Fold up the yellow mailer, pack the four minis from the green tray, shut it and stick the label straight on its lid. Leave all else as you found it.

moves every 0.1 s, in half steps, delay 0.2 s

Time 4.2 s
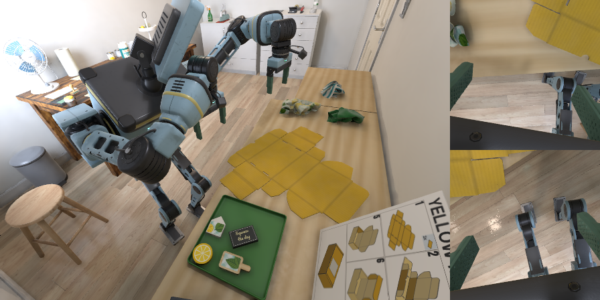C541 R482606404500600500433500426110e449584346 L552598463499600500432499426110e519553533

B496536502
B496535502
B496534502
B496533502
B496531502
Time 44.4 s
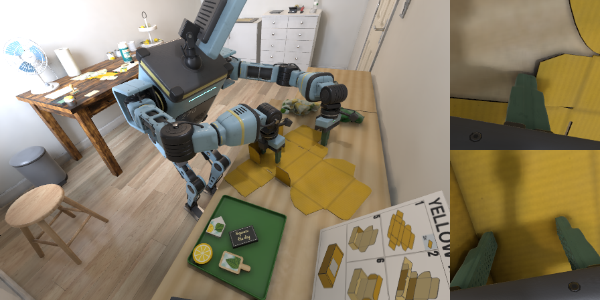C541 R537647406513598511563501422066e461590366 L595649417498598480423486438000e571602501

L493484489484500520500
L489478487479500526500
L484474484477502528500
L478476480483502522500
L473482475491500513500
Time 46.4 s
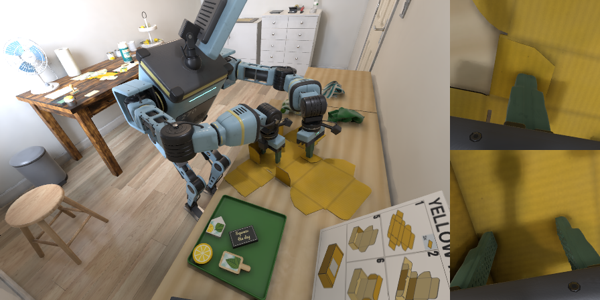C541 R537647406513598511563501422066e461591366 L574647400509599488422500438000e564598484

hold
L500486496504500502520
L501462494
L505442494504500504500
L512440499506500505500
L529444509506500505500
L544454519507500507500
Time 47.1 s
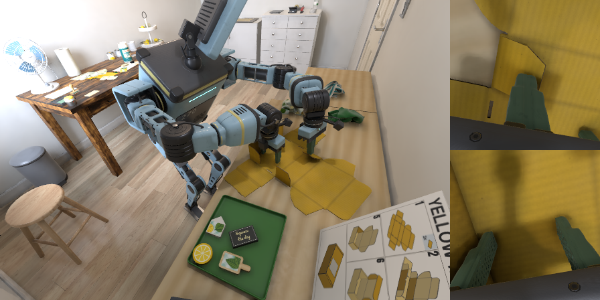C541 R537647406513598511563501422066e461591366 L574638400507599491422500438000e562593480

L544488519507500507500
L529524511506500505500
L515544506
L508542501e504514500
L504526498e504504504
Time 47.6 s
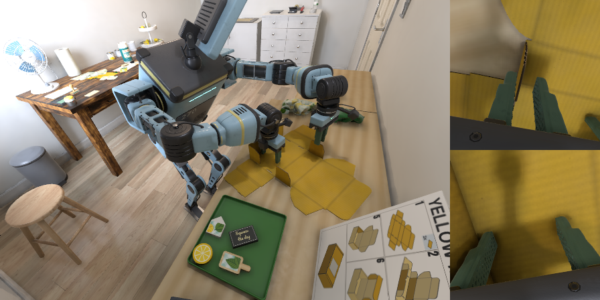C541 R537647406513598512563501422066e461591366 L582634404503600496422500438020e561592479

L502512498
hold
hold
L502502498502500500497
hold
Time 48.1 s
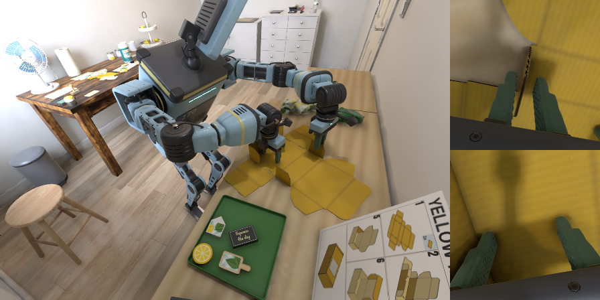C541 R537647406513598511563501422066e461591366 L583638404503600496422500438020e561592480

L502502496500500500497
hold
L504504498500500502497
hold
L502504498500500500497
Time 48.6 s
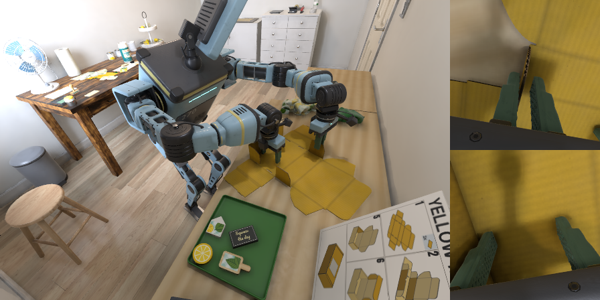C541 R537647406513598511563501422066e461591366 L583638404503600497422500438011e561592479

hold
L502502498500500500497
hold
hold
hold
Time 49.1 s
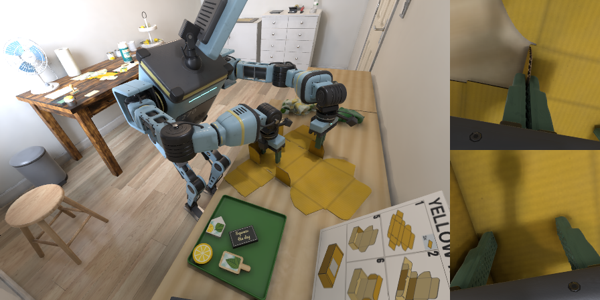C541 R537647406513598512563501422066e461591366 L583638404503600496422500438002e561592480

hold
L504502498500500500507
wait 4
L495496508494500495500
L488488515489500491500
L483486522487500489507
L481488524487500491500
L479490526487500491507
L477494526487500491500
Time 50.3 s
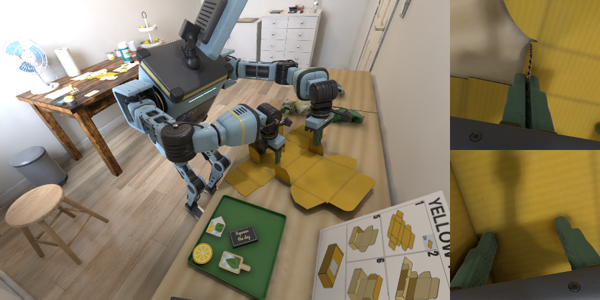C541 R537647406513598512563501423066e461591366 L580636407511599487422501437003e568593492

L477498526487502491500
L477502528487502491500
L477508526487502491500
L477512526487502491500
L477516524489502491500
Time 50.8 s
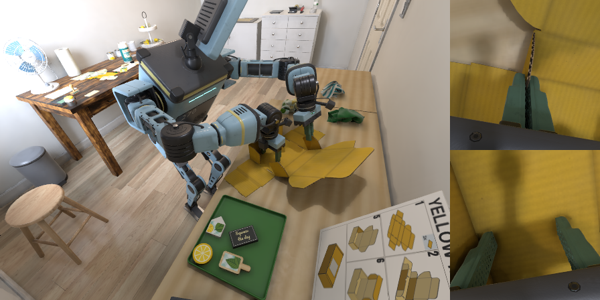C541 R537647406513598512564501423066e461591366 L575634414522594473422500437003e573595505

L479520524489502491500
L481526522489502491500
L482530520489502489500
L484532518489502489500
L486534515489502491500e501512526
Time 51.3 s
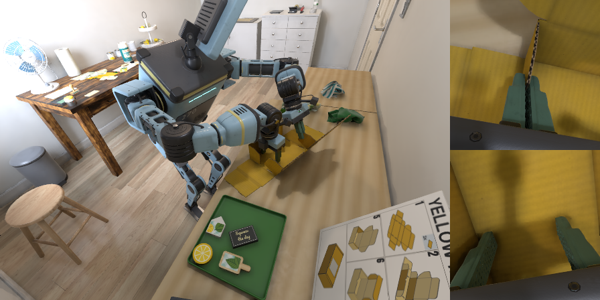C541 R537647406513598512564501423066e461591366 L570638420532586461423500437003e575600516

L491524509e500506516
hold
hold
hold
R502496496498504500460 L500514500502500500490
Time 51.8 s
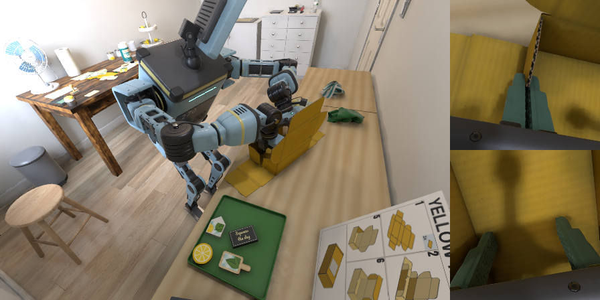C541 R537647406513598512564501423066e461591366 L568641422537581454422500437003e575602520

R500460496498504500460 L500518500
R496416496500500498460e494456499 L500518500
R489398495500502500460e486444498 Le499506494
R479418490502524504469e483454494
R474446483505548507500e473464489 L500518498506502505500
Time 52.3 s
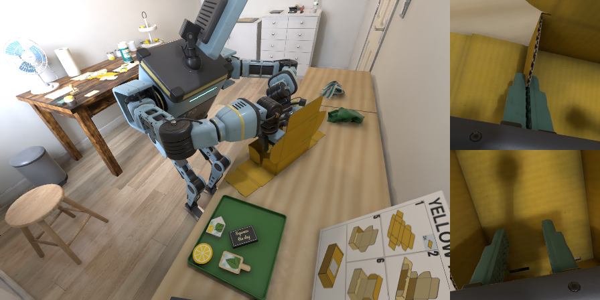C541 R536635405513598511563500423024e459583366 L568642422538580453422500437002e575602520

R466466476505560509500
R461474470505564509500
R456482463503564510500
R453488455501562510500e458478481
R449498448499562510500
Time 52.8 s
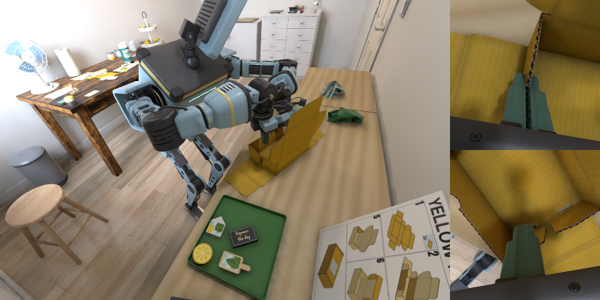C541 R527623400512599509521506402000e451576362 L568642422537580453422500437002e575602520

R446502442497562510500
R444506440497562510500
R444506440497562510500
R444512442499562512500e453494485
R446520444499560510500e449498484
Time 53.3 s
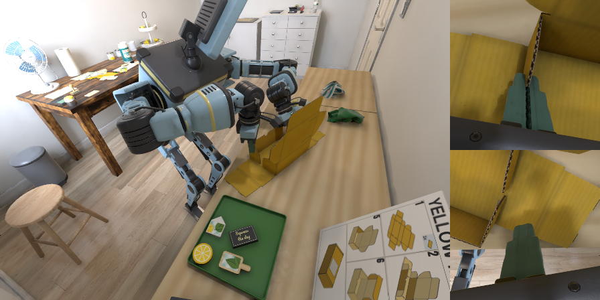C541 R513622385506600502463504407000e437573356 L568642422537580453422500437002e575602520

R442538439497550506500e444510482
R440558437498538504500
R455578453498524504500
R473590471498514502500
R489578487
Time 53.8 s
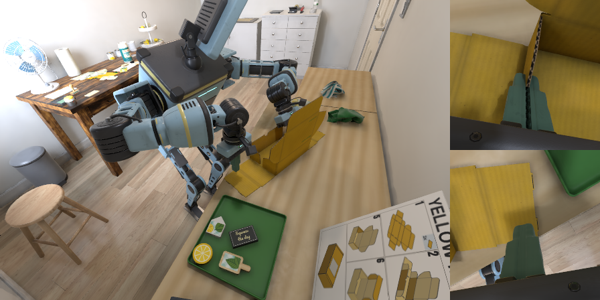C541 R497632370500600499426499433000e423578351 L568642422538580453422500437002e575602520

R496554496
R502536498e504508500
R502526498
R502514498
hold
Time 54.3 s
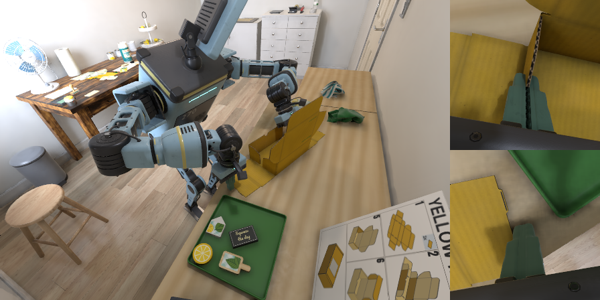C541 R495648367499600499423498436000e422583350 L568642422537580453422500437002e575602520

hold
R506506503
R509504507
R515502512
R515500510
R511500507
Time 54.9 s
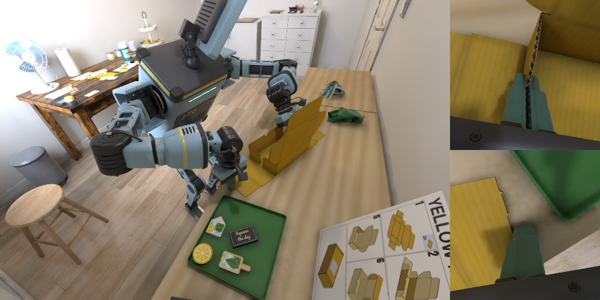C541 R496648368499600498423498436000e423583350 L568642422538580453422500437002e575602520

hold
L496516500
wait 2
R508488505502500496500
R510476505504500496500
R513464507 L496516500
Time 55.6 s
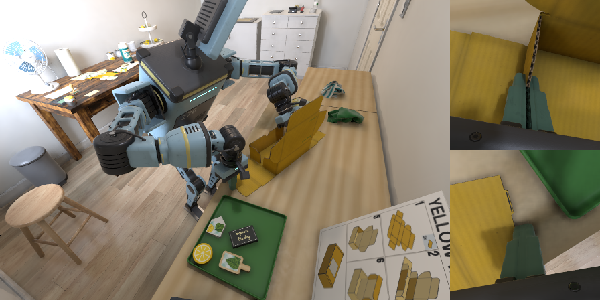C541 R496648369498600498423497436000e424583350 L568642422538580454423500437002e575602520

R517456510
R523454515
R523462515502500496500
R506494503505500492500
R487528487507498489500e459518489
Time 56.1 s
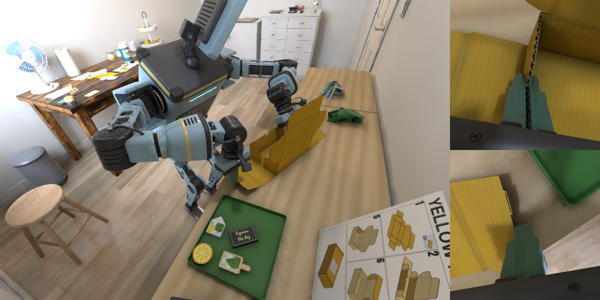C541 R499638371499600500423499436000e426579351 L569642422538580454423500436002e575602520

R482544482509498489500e457522489
R487542489507500491500
R494534495505500494500
R500528498502500496500
R506516501
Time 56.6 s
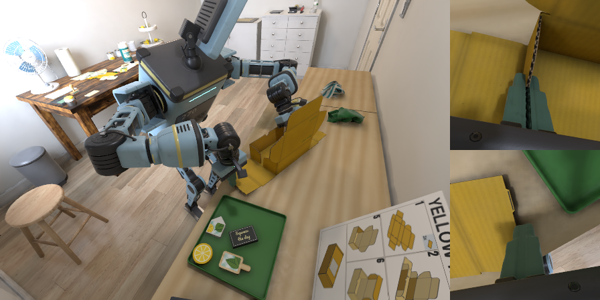C541 R496645369507600505424509436000e418584349 L569642422538580454423500437002e575602520

R508504505502500496500
R509488507512500485500
R511476509523500474500
R515468512525500471500
R521464514523500470500
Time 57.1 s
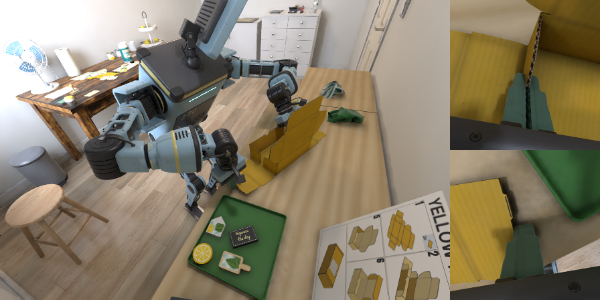C541 R497646370514598512424519437000e413587349 L569642422538580454423500437002e575602520

R526466519516498480500
R530470521
R532478524498500502500e536480502
R530482523493500509500e546470503
R519490514e534480506
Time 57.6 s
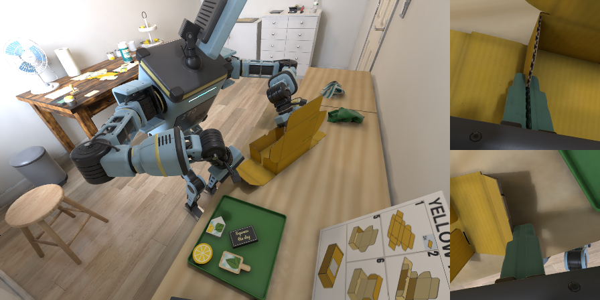C541 R503637374530592525429539441000e412587349 L568642422538580454423500436002e575602520

Re514492502
hold
hold
R502506500500500500540
R500510500500500500540
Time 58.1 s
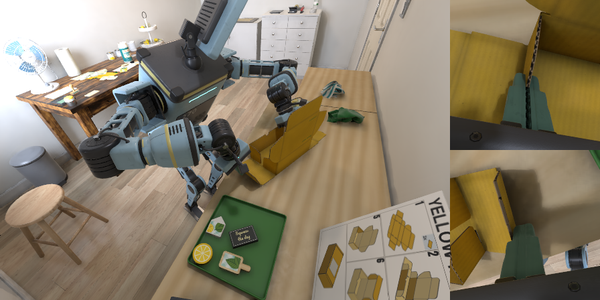C541 R505636376527594522428535440000e416584349 L569642422538580454423500436002e575602520

R500514500500500500540
R500516500500500500532
R502526500
R504534500
R508518505
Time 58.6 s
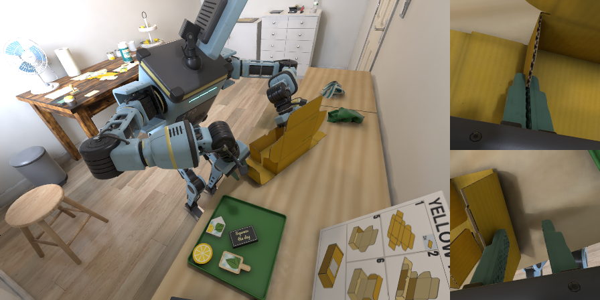C541 R505638376527594522428535440048e415586349 L569642422538580454423500437002e575602520

R513496509
R520476516
R526466519
R530464521496502498500
R533466526494502495500
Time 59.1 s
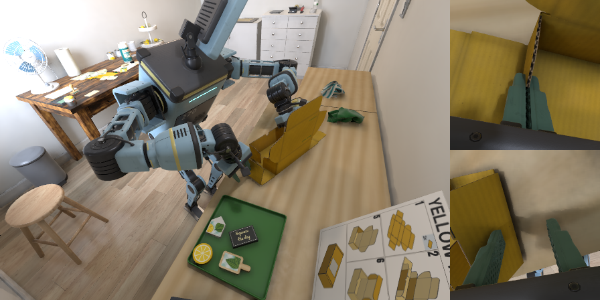C541 R508638379526594522428534440048e419585349 L568642422538580454423500437002e575602520

R537470528493504493500
R539476528489504491500
R539486530489506491500e535476512
R539492530489506491500
R539498528487506489500
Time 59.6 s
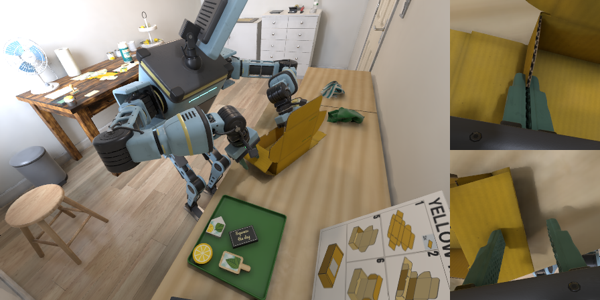C541 R517630386532594514428534440048e428580352 L568642422538580454423500437002e575602520

R537502526485506488500
R536504524485506492500
R534506520484504496500
R529512513480504498500
R521520506476506499500
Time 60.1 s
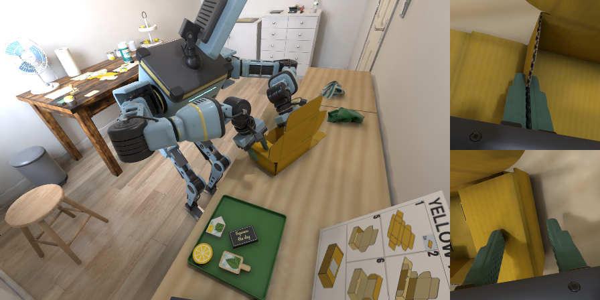C541 R526630393541591500427533440048e438576356 L568642422538580454423500437002e575602520

R514528500470506503500e545480527
R509528495467504504500
R505518494477504504500
hold
hold
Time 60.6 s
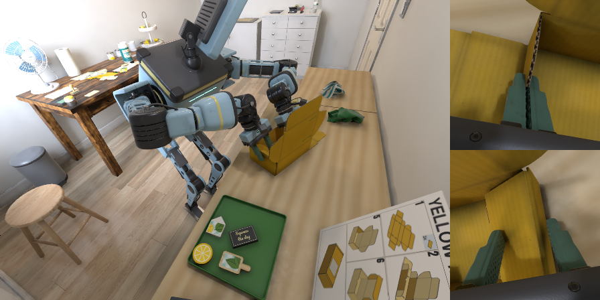C541 R531635395539589477425517436048e449572362 L568642422538580453423500437002e575602520

R498504496
R498506496498500502480
R497518488485500504500
R496528481473502505500
R500534482472502503500
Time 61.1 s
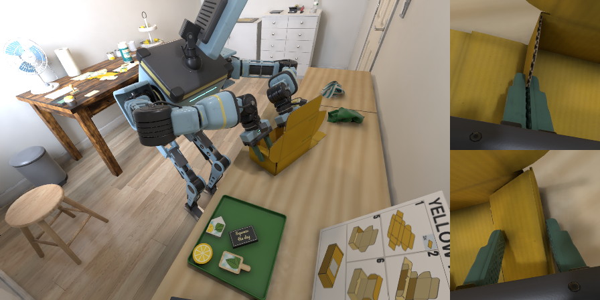C541 R530636394539588473424514437033e450572363 L568642422538580454423500437002e575602520

R500532484476500501500
R497522488486500500500
hold
R498506496
hold
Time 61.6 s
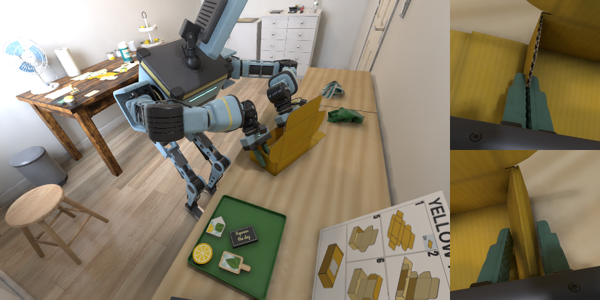C541 R530642391538582456423501436029e455573366 L568642422537580453422500437002e575602520

hold
hold
hold
hold
R500502498500500502472
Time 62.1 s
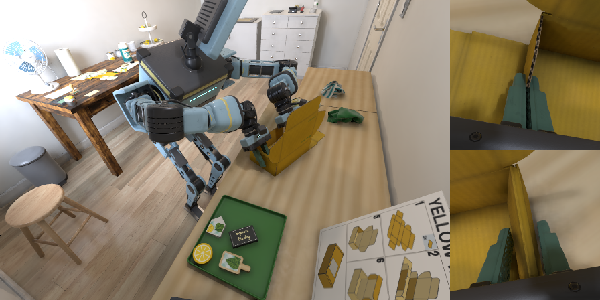C541 R530642390538582456423501436028e455573366 L568642422537580453422500437002e575602520

hold
hold
hold
hold
hold
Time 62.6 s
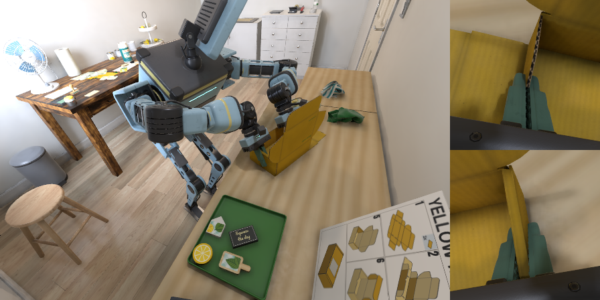C541 R530642390537582456423500436008e455573366 L568642422537580454423500437002e575602520

hold
hold
hold
R504514502500500500507e508502505
R504526502e511510505
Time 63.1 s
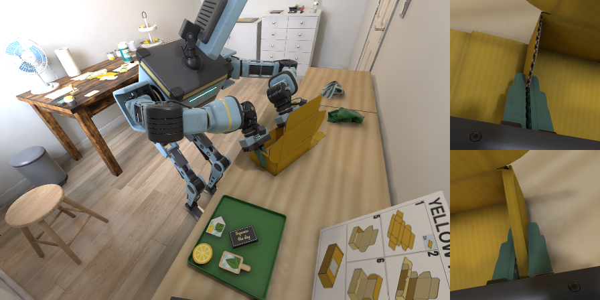C541 R530642390537582456423500436008e455573366 L568642422537580454422500437002e575602520

R504540502e514520504
R504546502502498502507e512524501
R504544502e510520501
hold
R506536501
